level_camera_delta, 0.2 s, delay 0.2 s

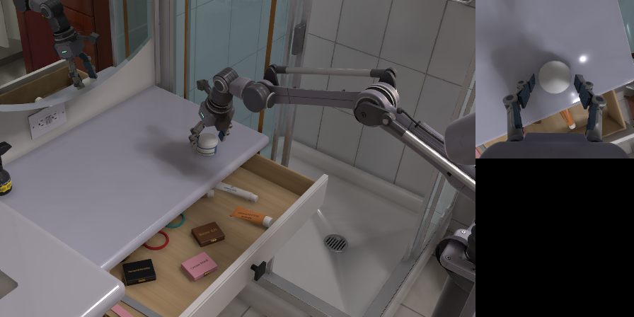R -20 889 1275, -16 94 31, 87 -1 48, 74. Camera 1057, 4 60 80, 100 -7 0

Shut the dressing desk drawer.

R500493500500500500504
